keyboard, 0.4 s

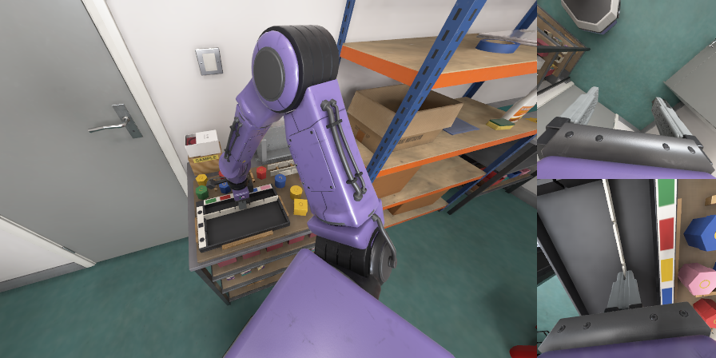R -100 563 397, 0 100 0, -31 0 95, 2. L -548 280 -149, 0 100 0, -64 0 -77, 94. Base. Head -50 47. Camera 1380, 0 73 69, 100 0 0

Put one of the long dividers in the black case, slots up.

R> f4 x2
